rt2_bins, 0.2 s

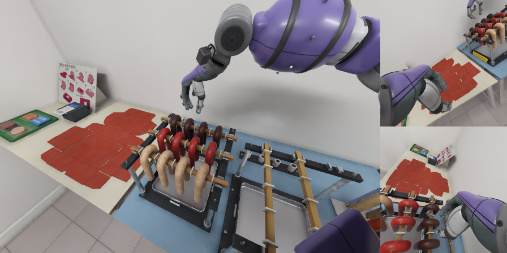R 496 -174 1094, -11 1 -99, 94 33 -10, 28, tips 15 26 125, 24 68 125, 6 69 126, -10 41 66. L 507 404 1118, 0 0 -100, -71 71 0, 30, tips 15 -24 125, 24 -69 125, 6 -69 125, -10 -40 66. Base. Camera 168 -31 1314, 71 -28 -64, -37 -93 0

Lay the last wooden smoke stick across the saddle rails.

0 149 106 112 126 127 102 182 128 128 128 128 128 128 128 128 128 128 128 128 128 128 128 128 128 128 175 128 128 128 128 128 128 128 128 128 128 128 128 128 128 128
